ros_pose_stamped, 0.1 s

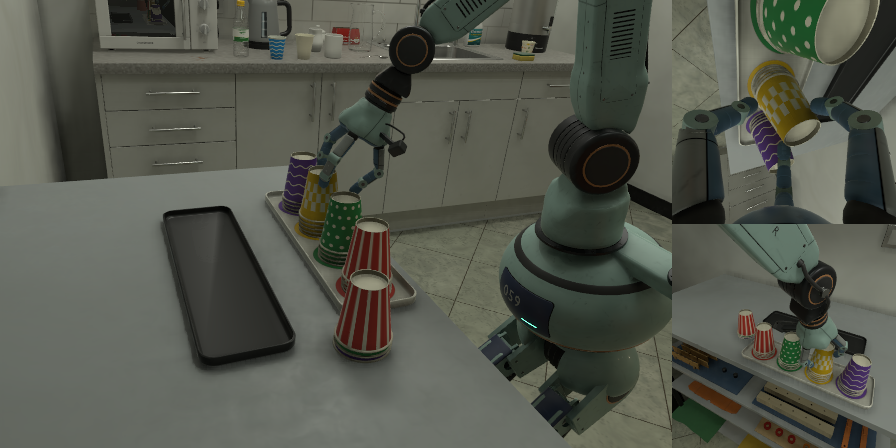R 395 -148 957, 41 -14 -90, 86 -29 43, 68, tips 0 -42 147, 36 21 146, -36 21 146. Base. Camera 756 667 1306, -37 -82 -44, -92 38 7
pose: {position: {x: 0.3951, y: -0.1482, z: 0.9568}, orientation: {x: 0.791, y: 0.570, z: 0.129, w: 0.180}}
gripper: {position: 0.0678}
thumb: {thumb_x: 0.0000, thumb_y: -0.0418, thumb_z: 0.1469}
index: {index_x: 0.0360, index_y: 0.0212, index_z: 0.1463}
middle: {middle_x: -0.0364, middle_y: 0.0210, middle_z: 0.1464}
base: {forward: 0.0000, left: 0.0000, turn_left: 0.000}

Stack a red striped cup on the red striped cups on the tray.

pose: {position: {x: 0.3958, y: -0.1474, z: 0.9688}, orientation: {x: 0.784, y: 0.581, z: 0.132, w: 0.178}}
gripper: {position: 0.0680}
thumb: {thumb_x: 0.0000, thumb_y: -0.0423, thumb_z: 0.1471}
index: {index_x: 0.0363, index_y: 0.0212, index_z: 0.1462}
middle: {middle_x: -0.0364, middle_y: 0.0208, middle_z: 0.1465}
base: {forward: -0.0001, left: 0.0000, turn_left: 0.000}
